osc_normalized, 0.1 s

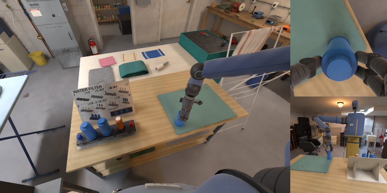R 579 -365 146, 0 0 -100, -90 43 0, 57, tips 0 -40 176, 15 39 178, -15 39 178. Head -9 48. Camera 135 -22 880, 66 -10 -74, -16 -99 0

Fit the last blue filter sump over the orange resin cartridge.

[0.000, 0.026, 0.092, 0.003, 0.001, 0.028, 0.45, 0.000, 0.000, 0.000, 0.000, 0.000, 0.000, 0.000, 0.000, 0.000, 0.000, 0.000]
